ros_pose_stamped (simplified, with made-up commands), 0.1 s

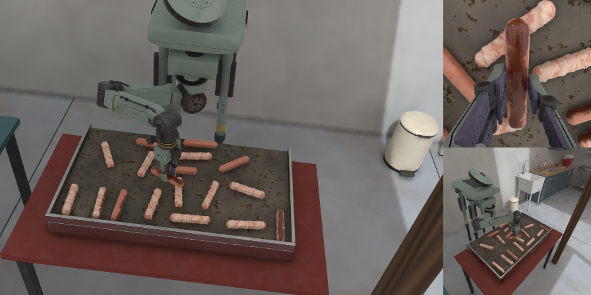R 658 -27 86, 0 0 -100, 89 -46 0, 24. Base. Camera 1789 153 1284, -74 0 -68, -8 99 9
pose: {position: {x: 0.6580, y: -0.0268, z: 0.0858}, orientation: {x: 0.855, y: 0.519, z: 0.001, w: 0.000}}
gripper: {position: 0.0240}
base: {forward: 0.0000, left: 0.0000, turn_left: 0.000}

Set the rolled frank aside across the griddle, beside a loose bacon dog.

pose: {position: {x: 0.6496, y: -0.0820, z: 0.0838}, orientation: {x: 0.879, y: 0.477, z: -0.003, w: 0.002}}
gripper: {position: 0.0220}
base: {forward: -0.0001, left: -0.0001, turn_left: 0.000}
